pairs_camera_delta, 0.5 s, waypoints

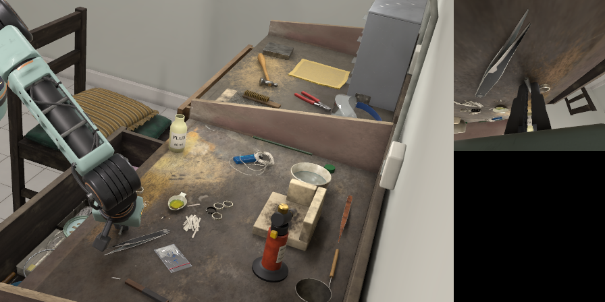R -214 159 1214, -8 46 88, -99 -15 -1, 6. Camera 1564, 14 -86 -50

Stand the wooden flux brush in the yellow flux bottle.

position x=+33 y=-127 z=-32 rotation rx=-19.6 ry=-10.4 rz=-23.4 grip=+2
